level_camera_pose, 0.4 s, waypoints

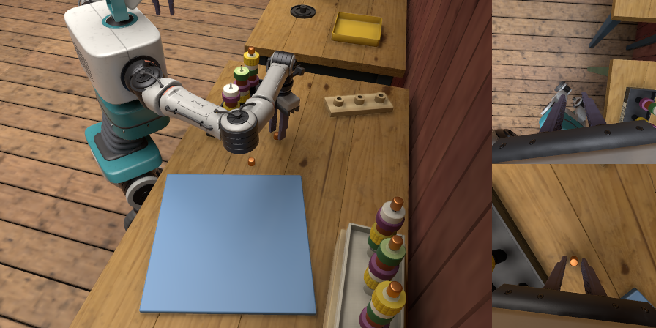R 101 845 930, 0 100 0, 59 0 -81, 36. L -293 630 1342, 1 100 1, 100 -1 -10, 40. Base. Camera 870, 0 73 68, 100 0 0
R525711483500600500559500419036 L427658586501600501600499490040 B500500500

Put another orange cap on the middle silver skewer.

R525714483500600500559500419000
